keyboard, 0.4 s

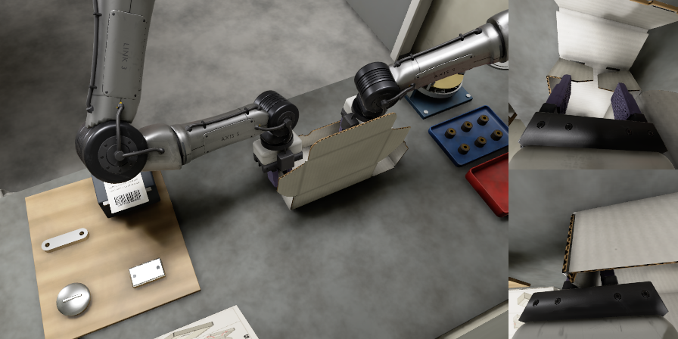R 76 837 496, 11 95 -28, 91 2 42, 20. L 252 794 572, 0 100 0, 42 0 -91, 66. Base. Camera 866, 2 85 52, 100 -2 0

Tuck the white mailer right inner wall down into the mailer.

R> f1 w1 x3
